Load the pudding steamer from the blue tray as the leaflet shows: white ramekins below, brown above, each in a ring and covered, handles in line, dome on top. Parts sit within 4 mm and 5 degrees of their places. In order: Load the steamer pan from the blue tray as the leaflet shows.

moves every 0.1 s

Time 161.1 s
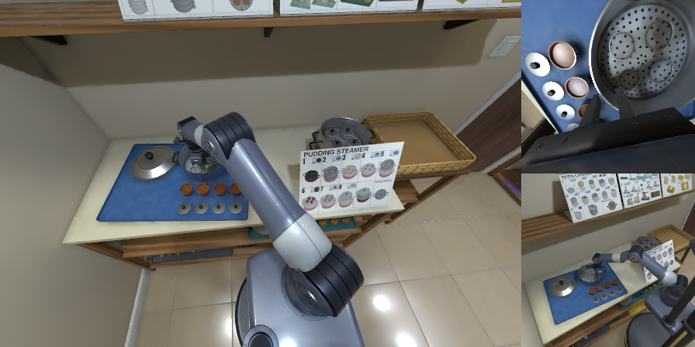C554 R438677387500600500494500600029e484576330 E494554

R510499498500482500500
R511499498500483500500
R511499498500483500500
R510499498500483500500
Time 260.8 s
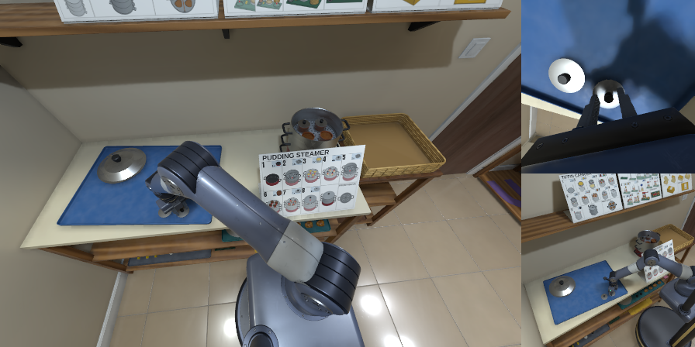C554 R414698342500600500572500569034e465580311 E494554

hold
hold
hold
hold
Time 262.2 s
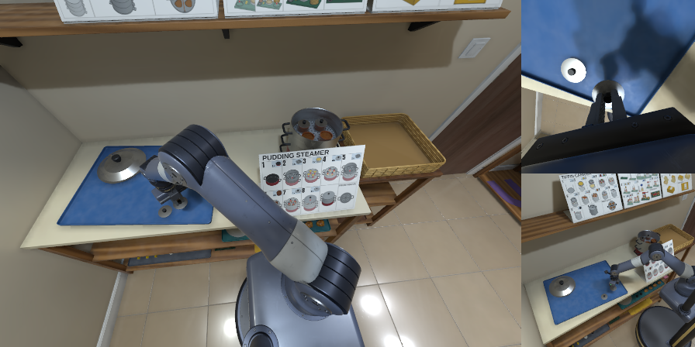C554 R418680345500600500575500566014e471568309 E494554

R534475522500506500500
R540480526500506500500
R542482527500506500500
R543482527500506500500
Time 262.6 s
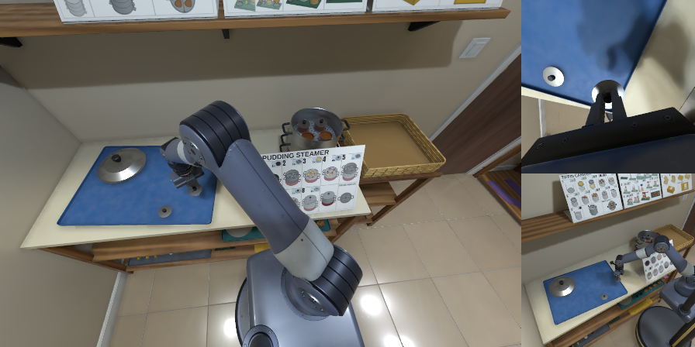C554 R436671357499600500581501559014e482558313 E494554

R544482528500506499500
R545483527500506499500
R544483526500506500500
R544483525500506500500
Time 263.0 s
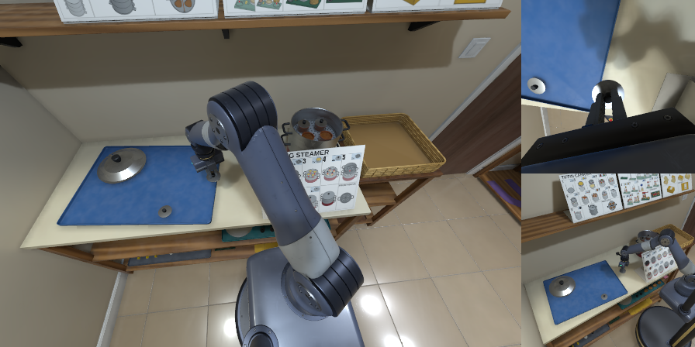C554 R455664368499600500586501551014e494552317 E494554

R544482526500507499500
R545483525500507499500
R546483524500506500500
R546483523500506500500
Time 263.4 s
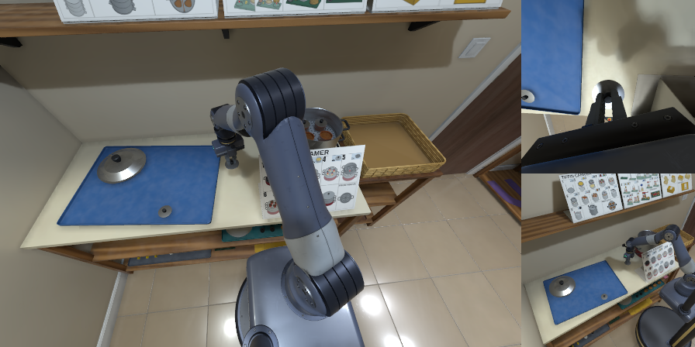C554 R474657379500600499590501543014e505548320 E494554

R546482523501506500500
R546482522501506499500
R547482521500506499500
R547483521500506500500
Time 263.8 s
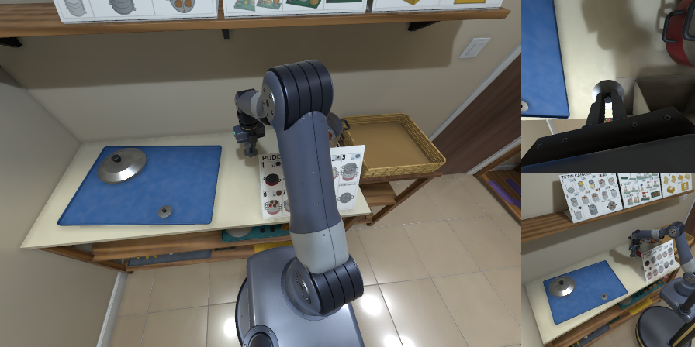C554 R494649389500600500594500534014e516545322 E494554

R547483520500507500500
R548483519500507500500
R548482519500506500500
R548483517500506499500
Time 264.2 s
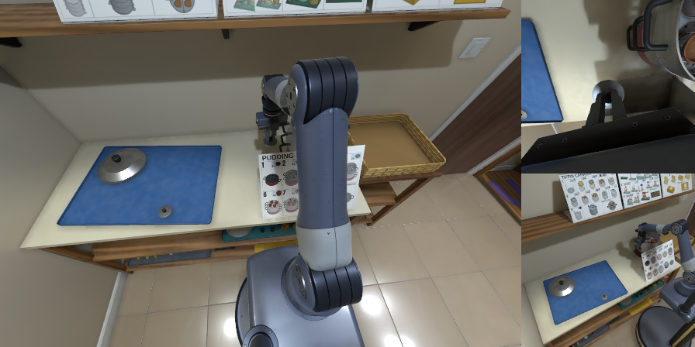C554 R514642398499600499597501525014e526545324 E494554

R548485516500506499500
R550487517501506500500
R550490516501506500500
R551493516500506499500
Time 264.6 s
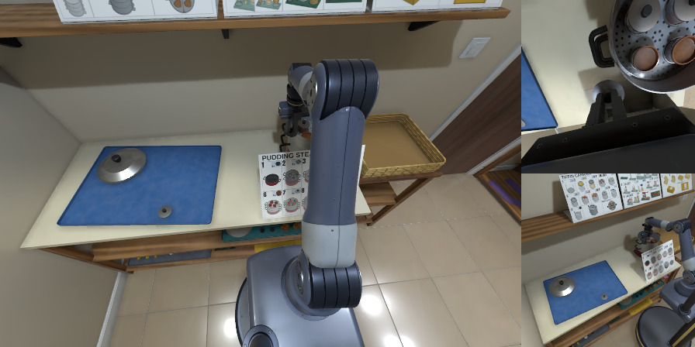C554 R536637405500600500599500516014e535546327 E494554

R551497515500506499500
R551499515500507500500
R551499514500507500500
R551499513500506500500
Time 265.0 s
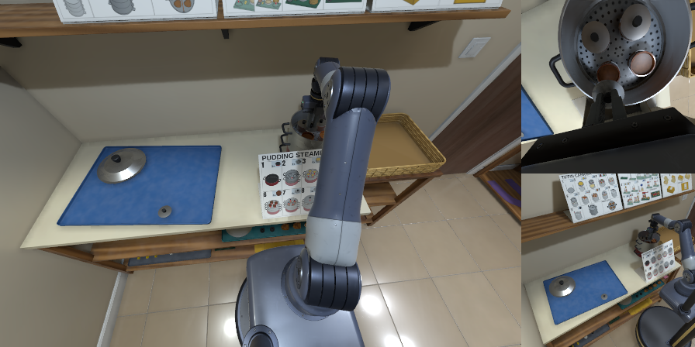C554 R558637412500600499600500506014e545552332 E494554

R550500513501506499500
R544500511501505499500
R534499509500504500500
R523499506500503500500
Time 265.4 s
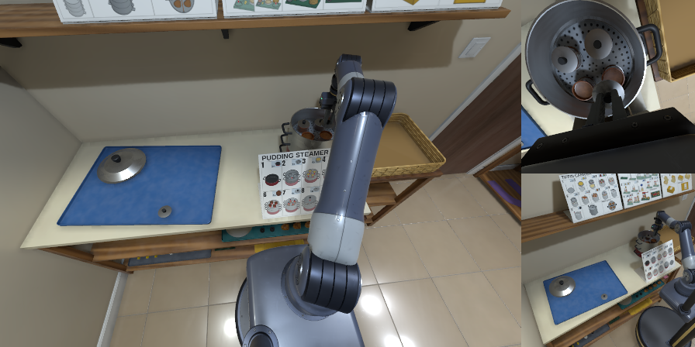C554 R575637417500600499600500499014e554560337 E494554

R514499503
R506499500
R502499499
hold
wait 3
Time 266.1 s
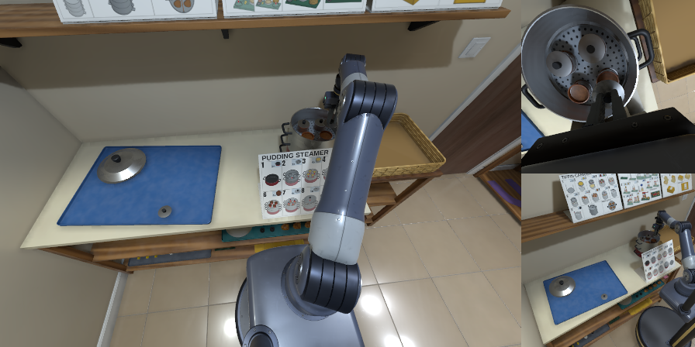C554 R578637418500600500600500498014e556561338 E494554

R499499498
hold
R499499499
hold
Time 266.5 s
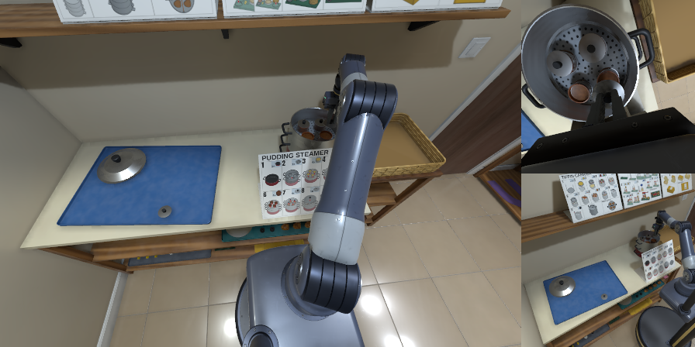C554 R578637417500600500600500498014e556561338 E494554

hold
R500503499
R500509499
R500518500
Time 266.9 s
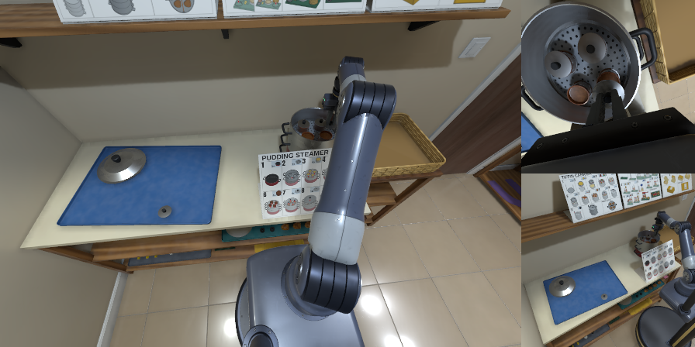C554 R578640418500600500600500498014e556562338 E494554

R500524500
R500526499
R500523499
R500517499
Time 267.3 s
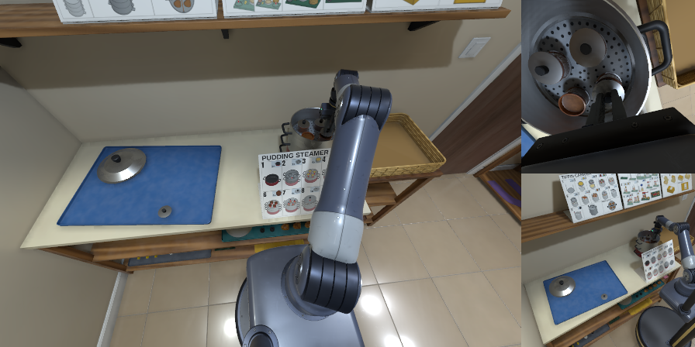C554 R578651418500600500600500498014e556565340 E494554

R500512499
R500507499
R500503499500501500515
hold
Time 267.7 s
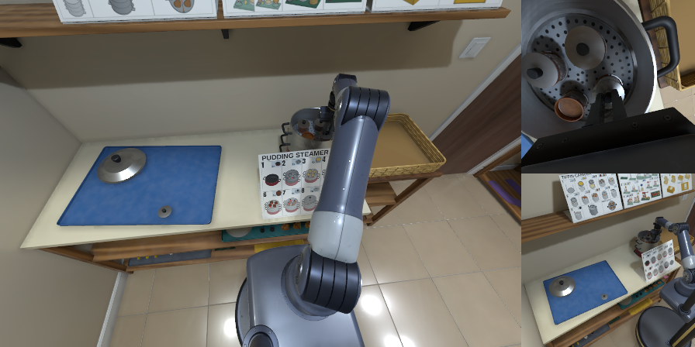C554 R578654418500600499600500497020e557567341 E494554

R500500499500500500500
hold
hold
hold
R500494499
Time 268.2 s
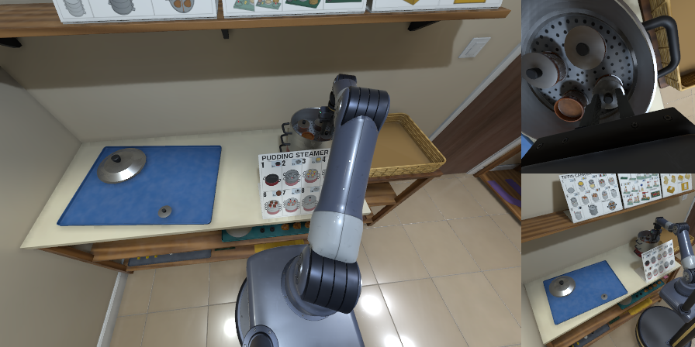C554 R578654418500600499600500498029e557567341 E494554

R500487499
R499476498
R498469498500499500505
R492468496500497500500
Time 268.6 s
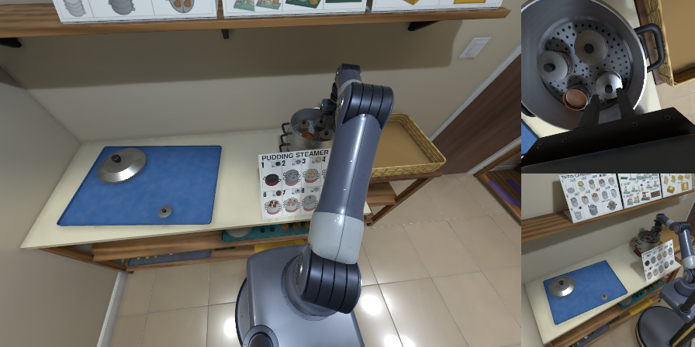C554 R577643417500600500600500499034e556563339 E494554

R483472492500496500500
R470483486500495500500
R460492482500494500500
R453498480500494500500
